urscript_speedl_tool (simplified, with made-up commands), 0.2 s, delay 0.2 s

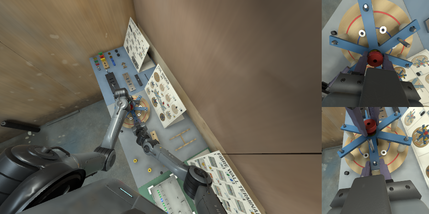R -179 860 231, -35 64 68, 89 0 46, 26. L -237 836 340, 0 100 1, 39 -1 92, 43. Base. Head 29 68. Camera 969, 0 93 38, 100 0 0

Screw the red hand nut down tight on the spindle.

right: speedl(in_tool([0.000, 0.000, 0.000, 0.00, 0.00, 0.00]), a=5)
right: rq_move(255)
left: speedl(in_tool([0.001, 0.002, 0.000, 0.00, 0.00, 2.08]), a=5)
left: rq_move(166)
set_base([0.000, 0.000, 0.00])
set_head([0.00, 0.00])
